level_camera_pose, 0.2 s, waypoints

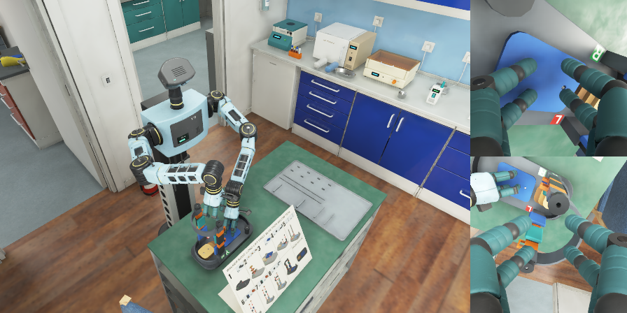R -85 968 748, -2 100 2, -33 1 -95, 32, tips 18 -24 131, 19 24 131, -19 24 131, -19 -24 131. L -31 1253 854, -10 89 -44, -21 -45 -87, 23, tips 19 20 132, 19 -19 132, -19 -20 131, -19 20 131. Base. Camera 1314, 0 67 74, 100 1 0
R479742437498600502467501405032t500500500i500500500m500500500r500500500 L492813463490589456479455413023t500500500i500500500m500500500r500500500 B500500500

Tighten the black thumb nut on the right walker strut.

R481742434498600500504500400032t500500501 L492815463489589456479455413031i500491501m500487502
